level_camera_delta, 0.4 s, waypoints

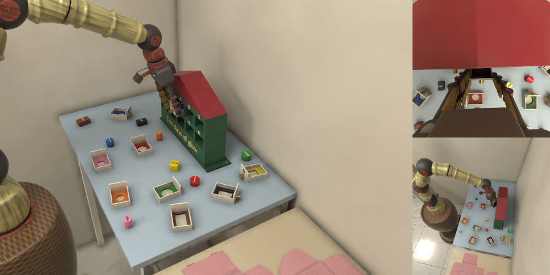R -110 704 1164, 23 97 13, 51 0 -86, 55. Base. Camera 881, 1 59 81, 100 -1 0

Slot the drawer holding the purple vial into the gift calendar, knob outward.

R501501500500501500515 B501500500
